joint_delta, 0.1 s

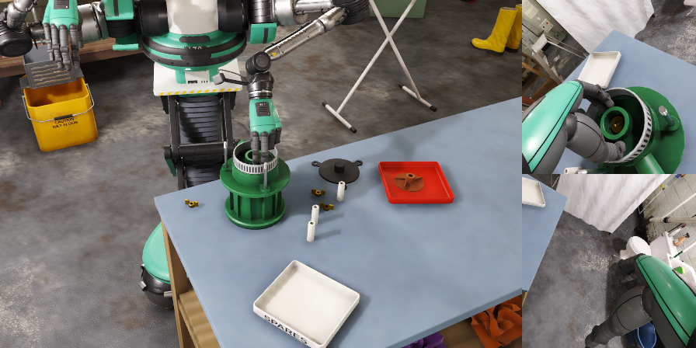R joints 80 73 -24 127 -92 110 -135, 362 -283 1241, 1 -1 -100, 100 0 1, 96, tips 15 -12 123, 21 106 124, 4 106 125, -13 107 122, -28 104 102. L joints 123 48 -120 119 65 -62 83, 498 132 1009, -1 -5 -100, -100 -6 1, 55, tips 15 -13 124, 24 -83 125, 6 -82 125, -10 -41 65, -21 -39 59. Torso joints 282. Base. Camera 1574 -7 1782, -78 11 -61, 13 99 1

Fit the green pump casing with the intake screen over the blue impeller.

R500500501501501500500500 L521510519497538482469494t500501500i500501500m500501500r500500501l500500501 B500500500
